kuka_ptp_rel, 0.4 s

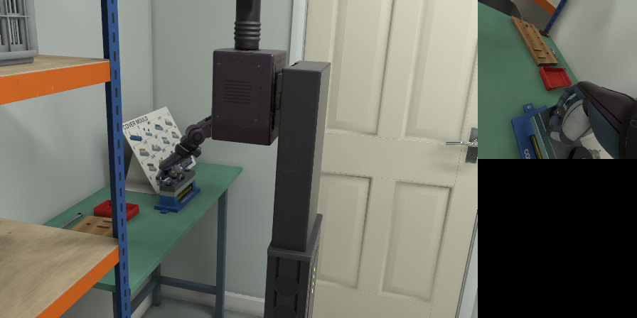R joints 13 71 -51 104 58 -26 2, 391 -284 91, -1 0 -100, 85 53 -1, 8, tips 15 26 89, 16 55 91, 5 37 53, -8 34 48, -19 34 43. Torso joints 811. Base. Camera -247 1107 663, 25 -92 -30, -96 -28 4

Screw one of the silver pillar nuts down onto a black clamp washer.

PTP_REL {A1 10.34, A2 -3.01, A3 -5.33, A4 -11.71, A5 41.65, A6 -14.00, A7 -62.24}
GRIP(9.3)
SET_middle({middle_x 0.0, middle_y 0.0, middle_z 1.1})
SET_little({little_x -0.3, little_y 0.5, little_z 1.0})
